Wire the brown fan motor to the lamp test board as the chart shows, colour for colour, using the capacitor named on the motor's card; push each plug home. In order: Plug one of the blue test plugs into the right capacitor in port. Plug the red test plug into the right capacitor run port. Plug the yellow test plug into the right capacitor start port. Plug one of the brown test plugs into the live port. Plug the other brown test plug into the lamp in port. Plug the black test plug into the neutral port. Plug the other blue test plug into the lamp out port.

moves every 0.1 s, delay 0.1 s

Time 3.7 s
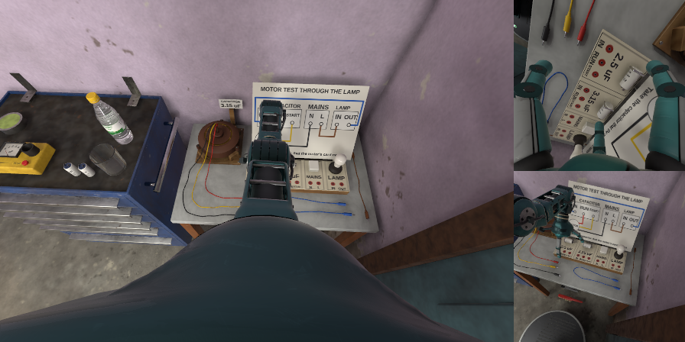C561 R508692360500600500508500600148t500416653i573542653m427542653e505609316

hold
B500500496
B500500485
B500500469
R502500500 B500500454
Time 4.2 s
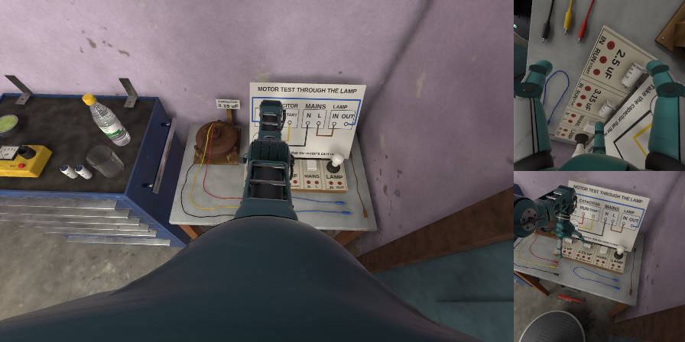C561 R508692360500600500508500600148t500416653i573542653m427542653e504609316

B500500442
B500500433
R501500499 B500500426
B500500422
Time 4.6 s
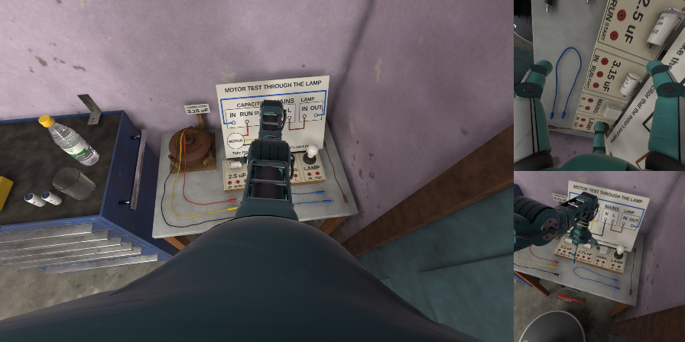C561 R509692360500600500508500600148t500416653i573542653m427542653e503609317

B500500423
B500500428
B500500434
B500500444
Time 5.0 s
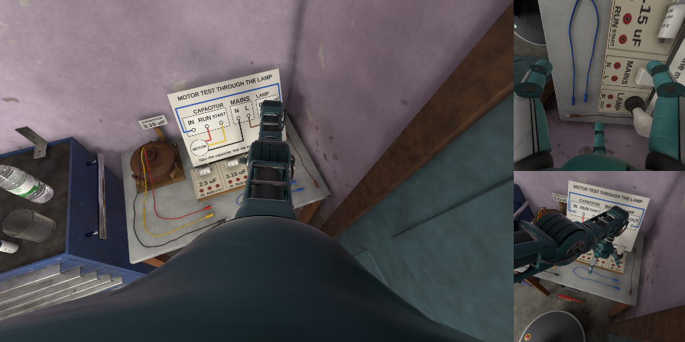C561 R509692359500600500508500600148t500416653i573542653m427542653e503609316

B500500457
B500500472
R498500500 B500500487
R497500501
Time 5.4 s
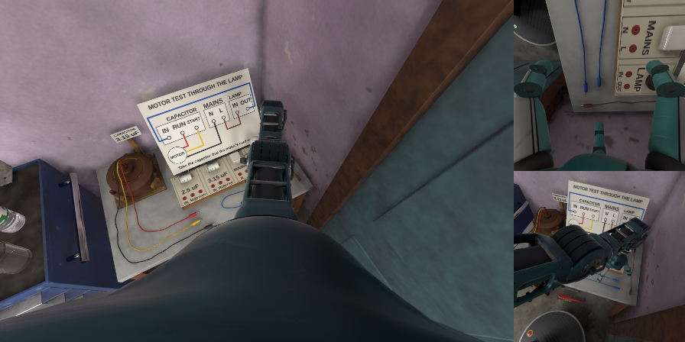C561 R508692359500600500508500600148t500416653i573542653m427542653e505609316

hold
hold
hold
hold
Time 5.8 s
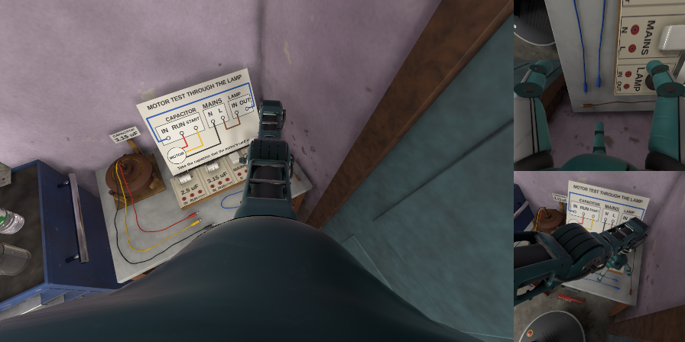C561 R508692360500600500508500600148t500416653i573542653m427542653e505608317

R501500500500499500500t500502500i498499500m502499500
R501500501500498500500t500508500i493496500m507496500
R502500502501496499500t500512500i490494500m510494500
R504501503502493498500t500511500i490495500m510495500
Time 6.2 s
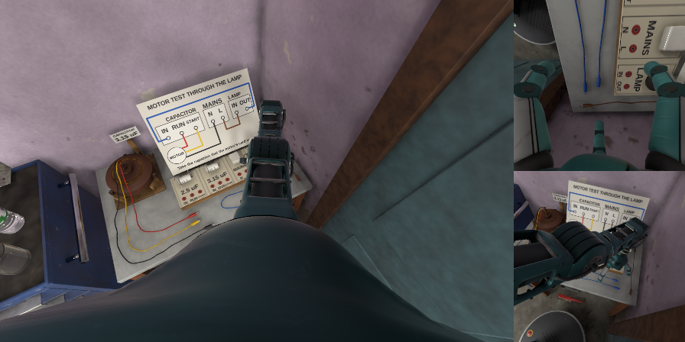C561 R508692360500600500506500600141t500421653i568539653m432539653e505607317

R507502503502490497500t500508500i491495500m509495500
R508501504502487496500t500505500i491495500m509495500
R510501505502485495500t500505500i491495500m509495500
R510501505501483494500t500506500i491495500m509495500
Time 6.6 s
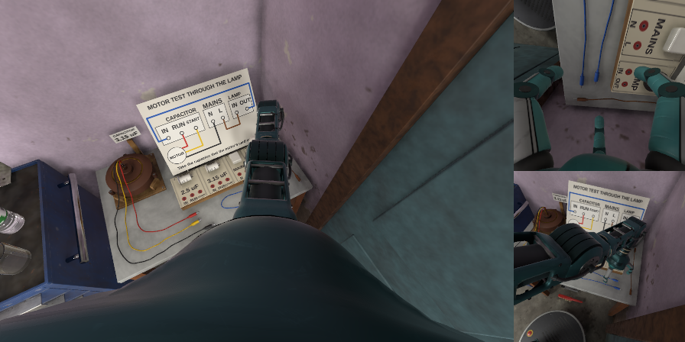C561 R511692362504600503490497599115t500432653i556532653m444532653e504609316

R510500505501483494500t500507500i491495500m509495500
R509500504500482494500t500508500i490494500m510494500
R508501501500483494500t500508500i490494500m510494500
R507500501499483494500t500508500i490494500m510494500
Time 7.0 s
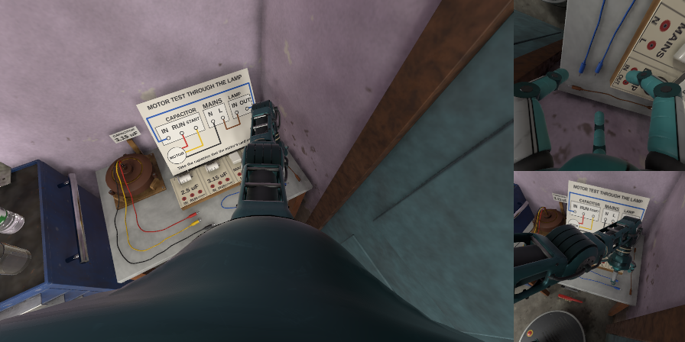C561 R516693363511599506465498594092t500441653i545526653m455526653e502611315

R507502500499483493500t500508500i490494500m510494500
R506502500499482493500t500508500i489494500m511494500
R505503499498483493500t500510500i489494500m511494500
R505502499498483492500t500512500i489494500m511494500
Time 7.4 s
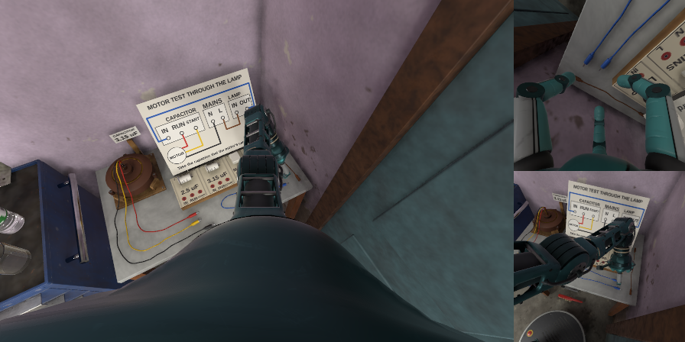C561 R519693363518598508443504582067t500451653i533519653m467519653e499616311

R504502499498483492500t500512500i489493500m511493500
R504503497498483492500t500513500i495497500m505497500
R504503497498484492500t500513499i494497499m506497499
R504503497498484492500t500513499
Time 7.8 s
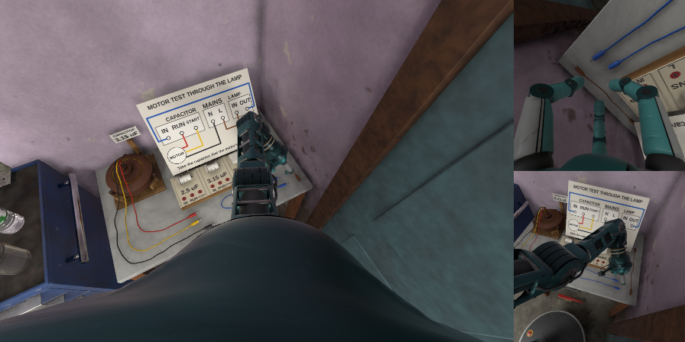C561 R521694363527596510426513566040t500467653i522513653m478513653e497621306

R503502497498483493500t500505498i490494496m510494496
R503502497497483493500t500501500i498499500m502499500
R503503496497483492500t500501500i499500500m501500500
R503502497497484491500t500510497i492495496m508495496
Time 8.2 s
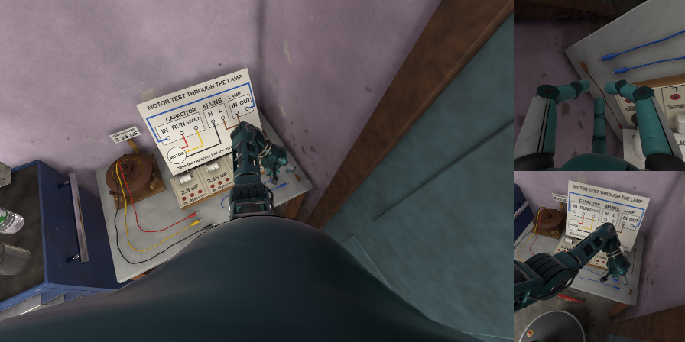C561 R522695362533593514415524546026t500474652i516510651m484510651e495627299

R502502496497484492500t500501501i502501501m498501501
R502502496497484492500t500500501i499500500m501500500
R502502495497484492500i506504503m494504503
R502501495497484491500
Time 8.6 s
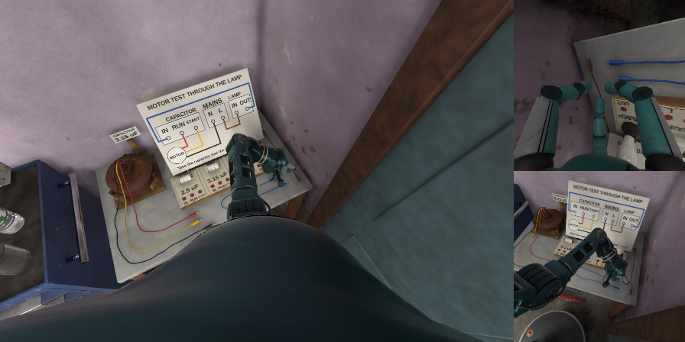C561 R524696360540590518410536524022t500478652i516509651m484509651e494633292

R502501495497483491500
R502501495497483492500
R501501495497484492500
R501500495497484491500
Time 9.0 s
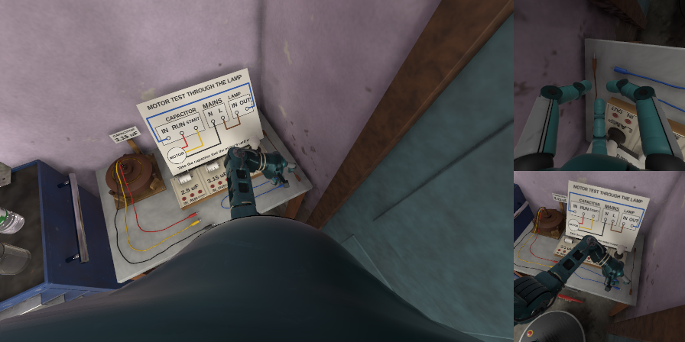C561 R524696358546586524412547501028t500477652i519511652m481511652e493638283

R501500494496484491500
R501500494496484491500
R501500494496485492500
R501500494496485492500
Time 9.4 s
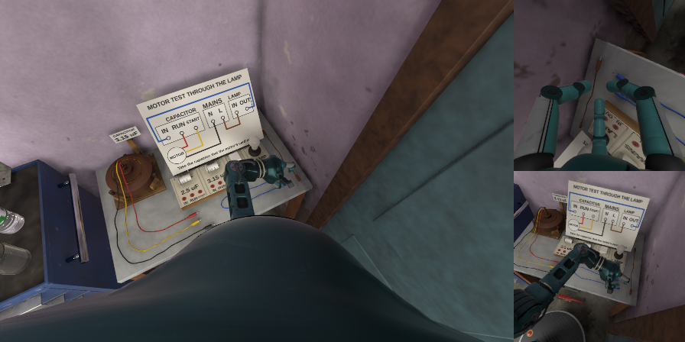C561 R525696356550581530421557478028t500477652i519511653m481511653e494642274

R501500494497486492500
R501500495497487492500
R500499496498490494500
R500499497498492496500
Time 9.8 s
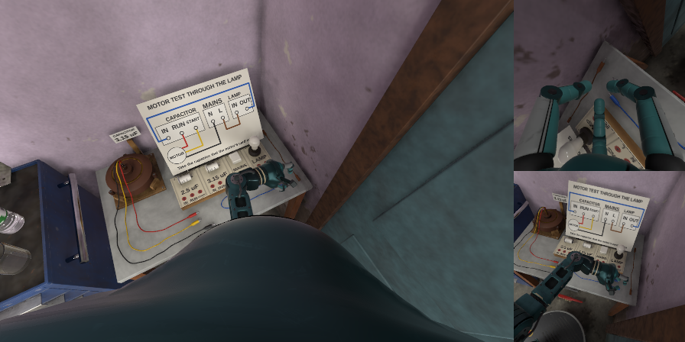C561 R525695354553577536433564461028t500477652i519511653m481511653e496644265

R500500498499495497500
R500500499499497498500
hold
R500500500500499500500
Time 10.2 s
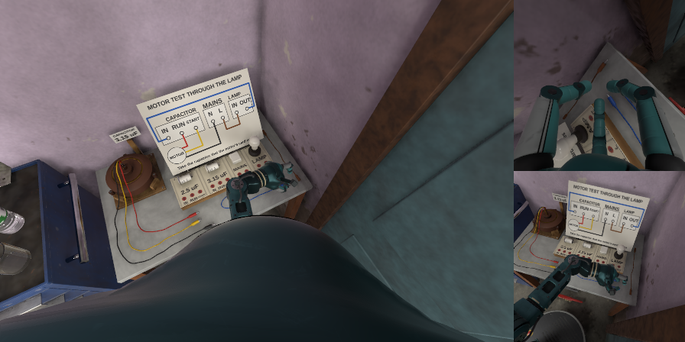C561 R525695354553576538439565456028t500477652i519511653m481511653e497645262

hold
hold
hold
R500505500e500505500
R500513500e500513500
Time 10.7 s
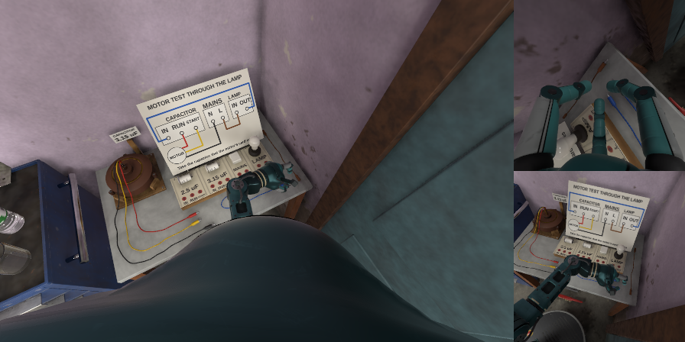C561 R525695354553576539439565455028t500477652i519511653m481511653e497645261

R500521500e500520500
R500526500e500522501
R500527500e500522502
R500524500e500522501
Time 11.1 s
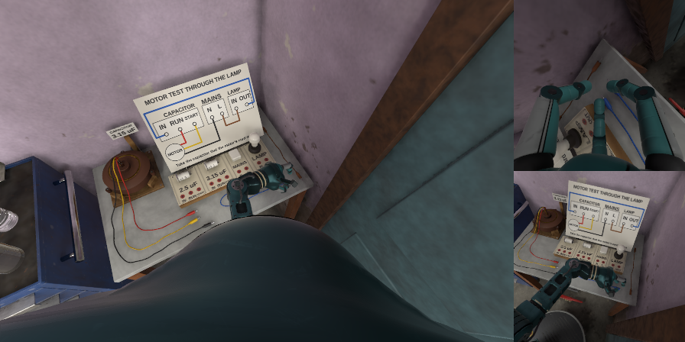C561 R525696354553576539439565455028t500477652i519511653m481511653e497645262

R500522500e500522500
R500516500e500522498
R500509500e500516498
hold
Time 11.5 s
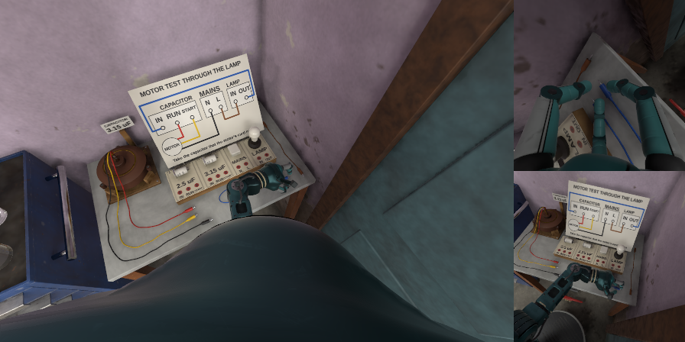C561 R525696354553576539439565455028t500477652i519511653m481511653e497645262

hold
hold
hold
R500503504
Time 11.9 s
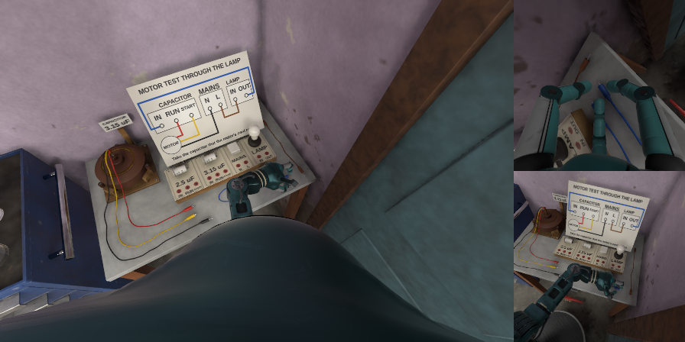C561 R525695354553576539439565455028t500477652i519511653m481511653e497645261

R499506508
R499509508
R499509505
R500508502
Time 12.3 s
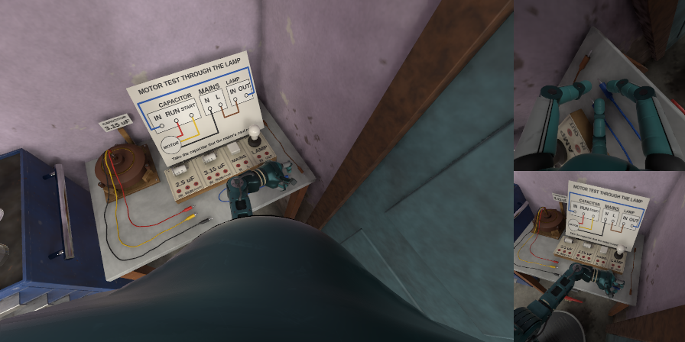C561 R525698356553576539439565455028t500477652i519511653m481511653e496645264

R500506500t500502500i498499500m503499500
R500505499t500508500i493496500m507496500
R499504499t500511500i490494500m509495500
R498504499t500503499i496497498m504497498
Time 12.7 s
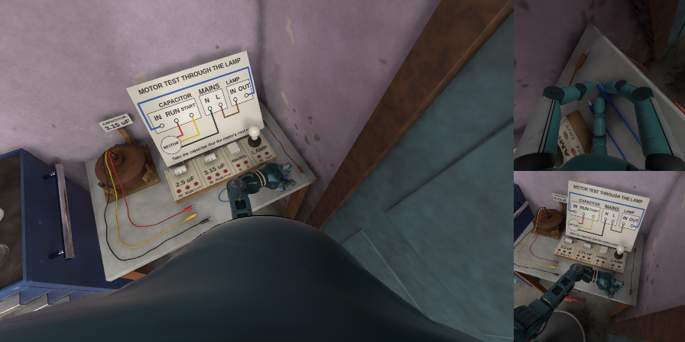C561 R525700357553575539439566456018t500482652i515509652m485509652e496644266

Rt500509495i487493492m513492492
R499503499t500515490i478488484m522487484
Rt500520488i473485480m527484480
R500502499t500513492
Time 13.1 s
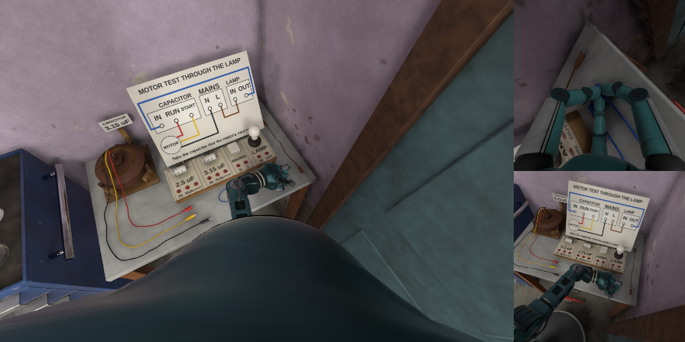C561 R524701356553576539439566456002t500496645i510506650m489506651e496644266

Rt500506497m526485480
hold
Rm526485480
R500501500
R500497500499500499500
R500490500i474486480
